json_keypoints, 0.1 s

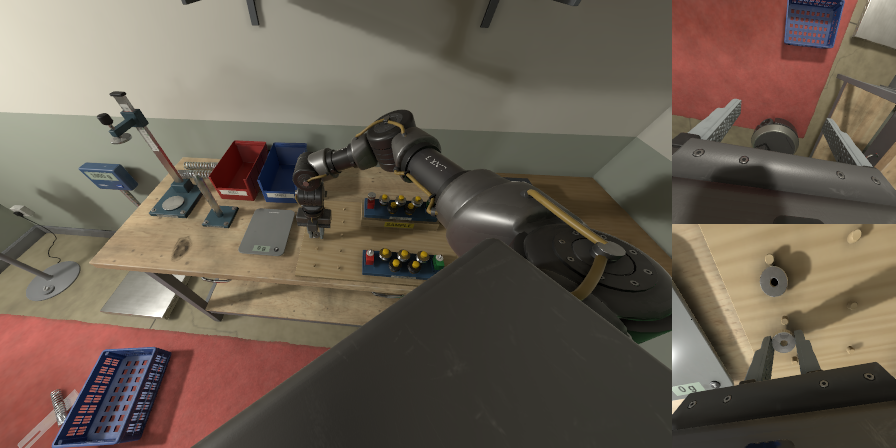R 544 -237 38, 1 0 -100, -61 -79 0, 29. L 446 758 215, 2 1 -100, 79 -61 1, 110. Base. Head -32 52. Camera 90 -40 702, 54 -33 -78, -54 -84 -1
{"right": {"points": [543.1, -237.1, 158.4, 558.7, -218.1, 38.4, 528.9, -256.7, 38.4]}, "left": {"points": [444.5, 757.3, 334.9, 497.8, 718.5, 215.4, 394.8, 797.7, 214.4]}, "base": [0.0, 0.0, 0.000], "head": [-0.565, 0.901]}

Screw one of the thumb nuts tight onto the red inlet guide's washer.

{"right": {"points": [520.4, -252.0, 195.2, 529.9, -235.0, 75.3, 510.7, -268.1, 75.2]}, "left": {"points": [444.2, 757.1, 335.4, 497.6, 718.3, 216.0, 394.6, 797.7, 214.9]}}
